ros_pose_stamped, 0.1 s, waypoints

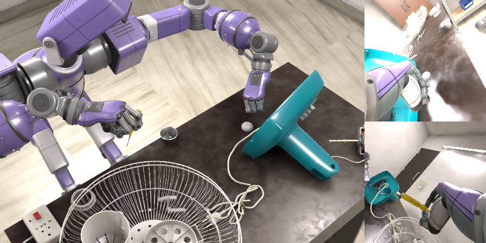R 519 -11 292, 48 39 -78, 52 60 61, 1, tips 18 34 106, 18 57 108, 6 45 63, -10 43 55. L 472 459 26, 19 8 -98, -44 90 -1, 0, tips 17 -38 106, 19 -51 108, 7 -44 67, -10 -42 60. Camera 1203 -369 1143, -55 40 -73, 61 79 -3
right_pose: {position: {x: 0.5187, y: -0.0112, z: 0.2924}, orientation: {x: 0.347, y: 0.878, z: 0.286, w: 0.162}}
right_gripper: {position: 0.0015}
right_thumb: {thumb_x: 0.0177, thumb_y: 0.0342, thumb_z: 0.1060}
right_index: {index_x: 0.0184, index_y: 0.0567, index_z: 0.1079}
right_middle: {middle_x: 0.0064, middle_y: 0.0447, middle_z: 0.0628}
right_ring: {ring_x: -0.0099, ring_y: 0.0427, ring_z: 0.0553}
left_pose: {position: {x: 0.4717, y: 0.4593, z: 0.0264}, orientation: {x: -0.227, y: 0.969, z: 0.018, w: 0.100}}
left_gripper: {position: 0.0000}
left_thumb: {thumb_x: 0.0173, thumb_y: -0.0380, thumb_z: 0.1058}
left_index: {index_x: 0.0192, index_y: -0.0511, index_z: 0.1077}
left_middle: {middle_x: 0.0066, middle_y: -0.0437, middle_z: 0.0671}
left_ring: {ring_x: -0.0098, ring_y: -0.0419, ring_z: 0.0598}

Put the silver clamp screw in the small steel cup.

right_pose: {position: {x: 0.5186, y: -0.0112, z: 0.2926}, orientation: {x: 0.346, y: 0.879, z: 0.286, w: 0.159}}
right_gripper: {position: 0.0006}
right_thumb: {thumb_x: 0.0185, thumb_y: 0.0417, thumb_z: 0.1024}
right_index: {index_x: 0.0195, index_y: 0.0494, index_z: 0.1034}
right_middle: {middle_x: 0.0065, middle_y: 0.0447, middle_z: 0.0627}
right_ring: {ring_x: -0.0099, ring_y: 0.0424, ring_z: 0.0556}
left_pose: {position: {x: 0.4624, y: 0.4349, z: 0.0283}, orientation: {x: -0.189, y: 0.978, z: 0.006, w: 0.089}}
left_thumb: {thumb_x: 0.0181, thumb_y: -0.0403, thumb_z: 0.1047}
left_index: {index_x: 0.0200, index_y: -0.0488, index_z: 0.1061}
left_middle: {middle_x: 0.0066, middle_y: -0.0439, middle_z: 0.0668}
left_ring: {ring_x: -0.0098, ring_y: -0.0419, ring_z: 0.0586}
